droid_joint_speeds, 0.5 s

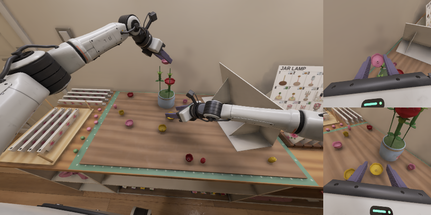R joints 83 31 -105 94 -128 27 39, 590 13 71, 51 57 -64, 75 -67 0, 72. L joints 95 20 -79 51 -89 53 -6, 767 79 300, 62 -45 -64, -59 -81 0, 46. Torso joints 310. Base. Camera 151 12 523, 71 11 -69, 15 -99 0

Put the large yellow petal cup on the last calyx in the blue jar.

[0.00, 0.00, 0.00, 0.00, 0.00, 0.00, 0.00, 0.44, -0.04, -0.08, -0.03, -0.02, -0.04, -0.07, 0.04, 0.67, 0.000, 0.000, 0.000, 0.000]
